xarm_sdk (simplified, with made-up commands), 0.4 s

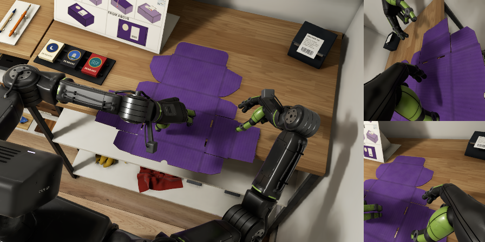R 547 -290 101, -25 61 -75, 97 11 -24, 71, tips 15 7 125, 23 94 127, 6 91 125, -10 40 65, -21 39 59. L 484 -104 44, 20 13 -97, -61 80 -2, 77, tips 16 -1 125, 24 -92 126, 6 -92 125, -10 -40 66, -22 -39 59. Base. Camera -35 -328 1068, 46 17 -87, 37 -93 1
right.set_servo_cartesian([547.3, -289.7, 101.4, -162.5, -38.0, 85.3])
right.set_gripper_position(625)
right.move_thumb(15.0, 6.9, 125.2)
right.move_index(23.4, 93.9, 126.5)
right.move_middle(6.2, 91.0, 125.3)
right.move_ring(-9.8, 40.2, 65.0)
right.move_little(-21.3, 39.2, 58.6)
left.set_servo_cartesian([483.7, -104.3, 44.4, -178.9, 13.8, -142.5])
left.set_gripper_position(678)
left.move_thumb(15.5, -0.8, 124.6)
left.move_index(23.5, -92.3, 125.6)
left.move_middle(6.1, -92.4, 125.5)
left.move_ring(-9.5, -40.2, 65.9)
left.move_little(-21.7, -38.6, 59.2)
base.move(0.0, 0.0, 0.0)

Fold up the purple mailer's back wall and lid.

right.set_servo_cartesian([590.0, -287.9, 117.5, -149.2, -49.2, 67.0])
right.set_gripper_position(567)
right.move_thumb(14.6, 8.0, 124.5)
right.move_index(23.4, 87.3, 125.5)
right.move_middle(6.2, 85.5, 125.3)
right.move_ring(-9.8, 40.3, 66.6)
right.move_little(-20.9, 39.0, 59.7)
left.set_servo_cartesian([485.9, -109.5, 16.1, -178.2, 14.4, -143.5])
left.set_gripper_position(572)
left.move_thumb(15.1, -6.5, 124.8)
left.move_index(23.5, -89.3, 126.1)
left.move_middle(6.1, -89.1, 125.5)
left.move_ring(-10.0, -40.2, 64.8)
left.move_little(-21.2, -39.1, 58.2)
base.move(0.0, -0.1, 0.0)
